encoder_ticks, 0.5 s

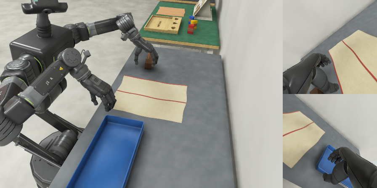R joints 100 65 -62 131 76 -95 62, 426 -244 117, 0 0 -100, 100 0 0, 44, tips 15 17 124, 21 76 126, 4 77 125, -12 77 122, -28 79 109. L joints 107 37 -75 111 67 -97 72, 517 118 123, 1 0 -100, -100 -5 -1, 73, tips 15 -3 125, 21 -90 126, 4 -92 125, -12 -92 122, -27 -93 108. Torso joints 193. Base. Camera 723 -878 690, -17 78 -60, 97 24 3
3183,2792,1342,3541,2909,963,2748,44,15,17,124,21,76,126,4,77,125,-12,77,122,-28,79,109,3264,2470,1195,3307,2809,950,2868,73,15,-3,125,21,-90,126,4,-92,125,-12,-92,122,-27,-93,108,193,0,0,2048

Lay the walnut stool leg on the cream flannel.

3184,2792,1343,3541,2910,961,2748,34,16,27,123,21,70,125,4,73,125,-12,73,122,-28,76,109,3222,2707,1221,3381,2829,1015,2745,72,15,-3,124,21,-90,125,4,-91,125,-12,-91,122,-27,-91,109,192,0,0,2048
